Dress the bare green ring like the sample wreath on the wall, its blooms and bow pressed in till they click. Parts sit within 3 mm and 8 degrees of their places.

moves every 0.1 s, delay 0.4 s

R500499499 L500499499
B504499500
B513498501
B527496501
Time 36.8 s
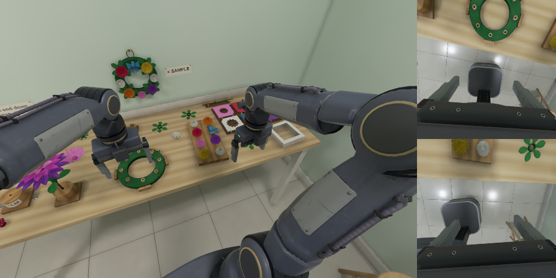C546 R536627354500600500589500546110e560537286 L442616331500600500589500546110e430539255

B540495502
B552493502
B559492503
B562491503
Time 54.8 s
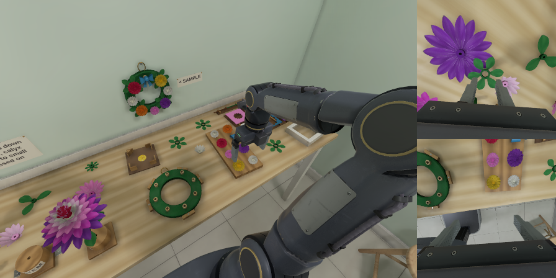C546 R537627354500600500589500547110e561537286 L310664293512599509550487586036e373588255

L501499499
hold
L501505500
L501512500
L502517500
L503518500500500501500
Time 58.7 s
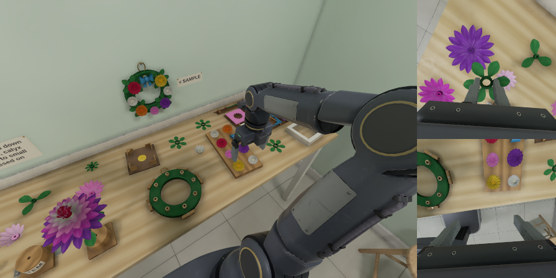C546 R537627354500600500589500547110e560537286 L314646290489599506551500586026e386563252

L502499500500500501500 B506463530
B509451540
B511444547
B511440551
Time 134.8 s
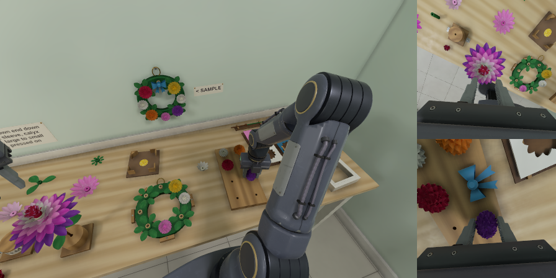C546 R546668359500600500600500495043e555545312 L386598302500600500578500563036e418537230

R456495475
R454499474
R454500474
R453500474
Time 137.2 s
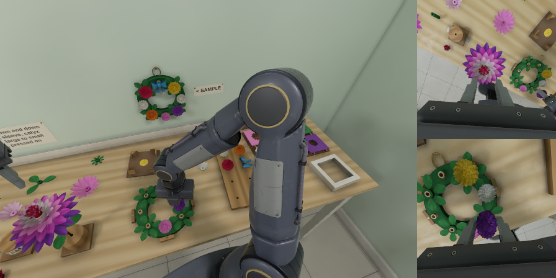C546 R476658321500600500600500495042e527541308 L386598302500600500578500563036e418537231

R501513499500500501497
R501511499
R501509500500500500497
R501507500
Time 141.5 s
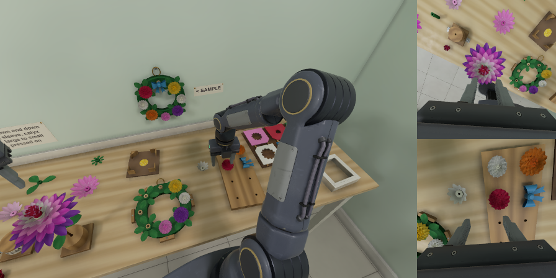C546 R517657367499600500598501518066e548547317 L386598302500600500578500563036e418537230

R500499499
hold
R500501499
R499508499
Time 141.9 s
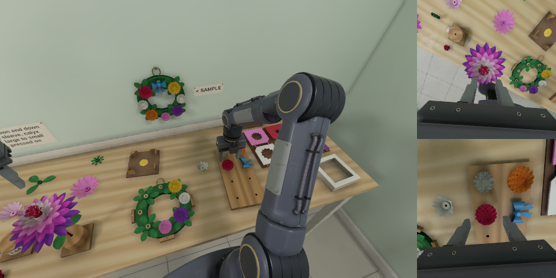C546 R524662375499600499598501521066e549551322 L386598302500600500578500563036e418537230

R499515498501500499500
R499521498e498510512
R499522499
R500520499
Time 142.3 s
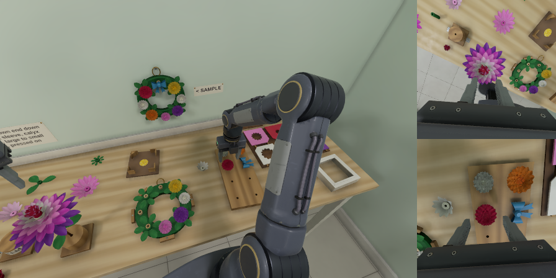C546 R524662375499600500598501521066e549551323 L386598302500600500578500563036e418537230

R500514499
R500507499
R500502499
hold
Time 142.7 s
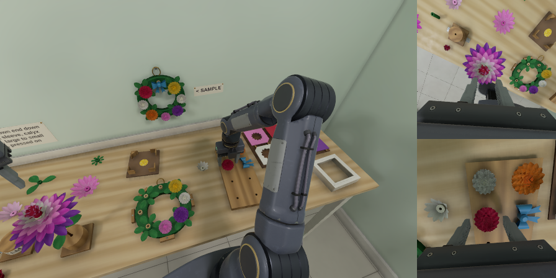C546 R523672375500600500598500521066e548555328 L386598302500600500578500563036e418537230

R500499499500500500476
hold
hold
hold
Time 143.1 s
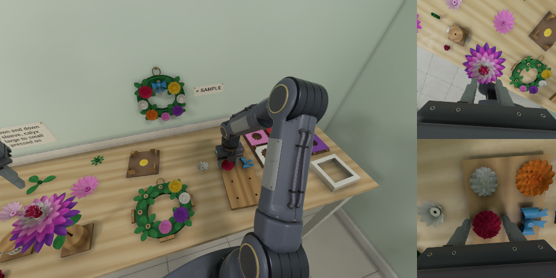C546 R523674375500600500598500521066e547556329 L386598302500600500578500563036e418537230

hold
hold
hold
hold
hold
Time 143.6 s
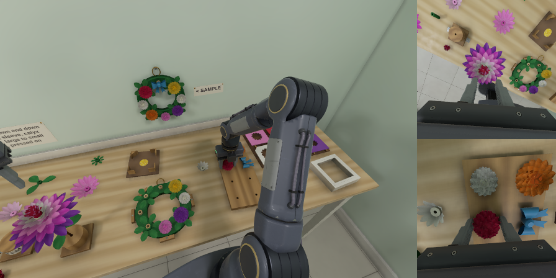C546 R523674375500600500598500521049e547556329 L386598302500600500578500563036e418537230

hold
R500489499500500500497
R500476499500500500496
R497462498500500500508
R491456496
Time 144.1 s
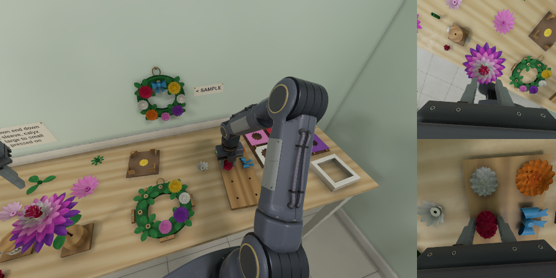C546 R523674375500600500598500521043e547556329 L386598302500600500578500563036e418537230

R477462490
R464474485500500500508
R454486481500500500508
R451494481
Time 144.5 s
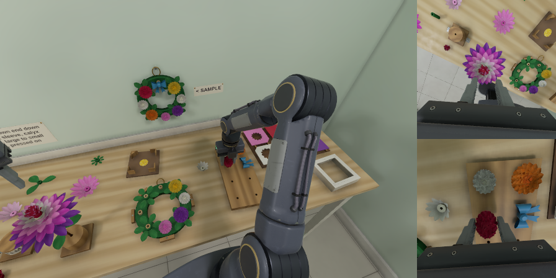C546 R523666375500600500598500521043e548552324 L386598302500600500578500563036e418537230

R450499480
R451500480
R451500479
R452500480
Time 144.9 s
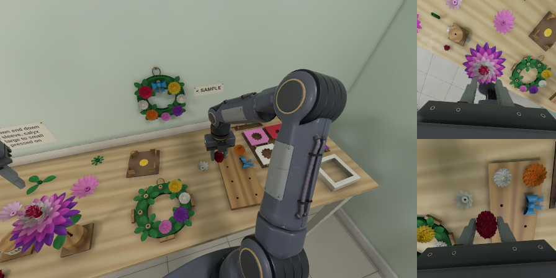C546 R510654370500600501598500521042e545547319 L386598302500600500578500563036e418537230

R451499481
R451499481
R450499480
R451500480
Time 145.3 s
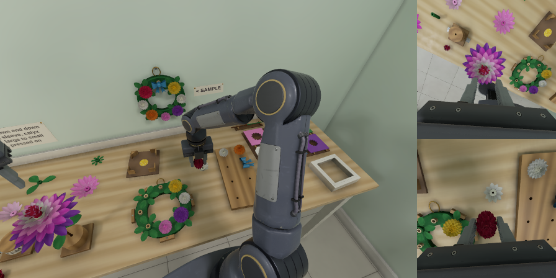C546 R486654361501600501598499521041e532548320 L386598302500600500578500563036e418537230

R450499480e468510502
R451500480
R454501481
R457502482
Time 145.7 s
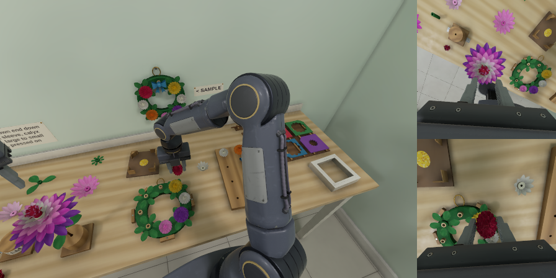C546 R466654353501600500598499521041e519550321 L386598302500600500578500563036e418537230

R468504487
R479506492
R491504496
R498501498
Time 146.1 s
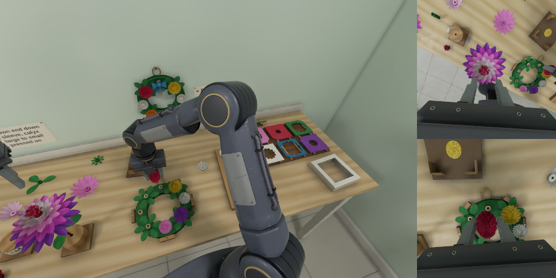C546 R448654346501600500598499521041e509553321 L387598302500600500578500563036e418537230

hold
hold
hold
hold
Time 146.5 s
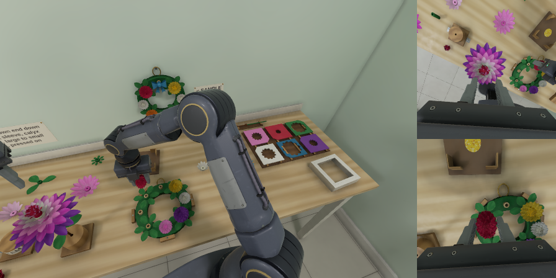C546 R438656342501600501598499521041e501557320 L387598302500600500578500563036e418537230

R502499500
hold
R502500500
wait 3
R502506494500500500507
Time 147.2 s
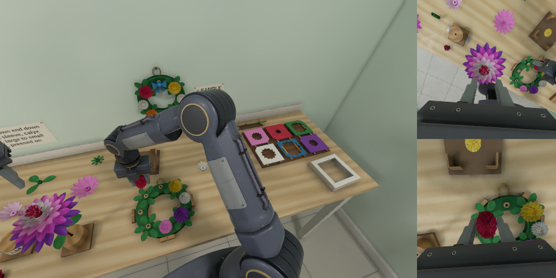C546 R438656342500600501598500521041e501557320 L387598302500600500578500563036e418537230

R503514490
R503521489
R502522491
R502520494
R502516497499500500507
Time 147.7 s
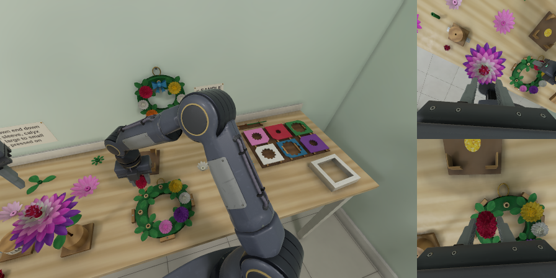C546 R438658341500600500598500521041e500557320 L387598302500600500578500563036e418537230

R502512499499500500507
R501510500500500501507
R501509499501500501507
R501507499500500500507
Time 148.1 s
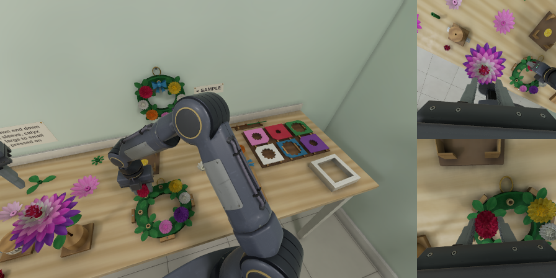C546 R439667338500600500598499521046e497560321 L387598302500600500578500563036e418537230

R501505500500500500507
R501504500500500500507
R501504499500500500507
hold
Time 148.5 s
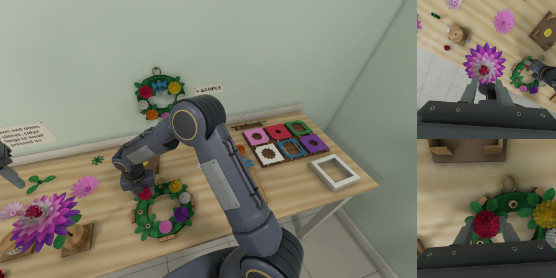C546 R439671338500600500598500521052e496561322 L387598302500600500578500563036e418537230

R501504499500500500507
hold
R501503499
R501499499
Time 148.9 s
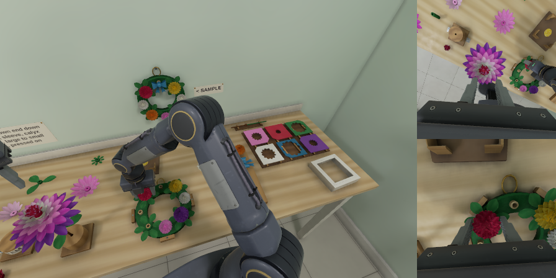C546 R438672338500600500598500521055e495562322 L386598302500600500578500563036e418537231

R501495499
hold
R501495499
hold
R501498500
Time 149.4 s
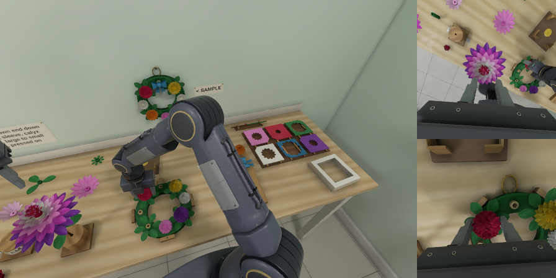C546 R439672338500600500598500521056e495562322 L386598302500600500578500563036e418537231

hold
R501499500500500500510
R501500500500500500503
R501502500500500500510
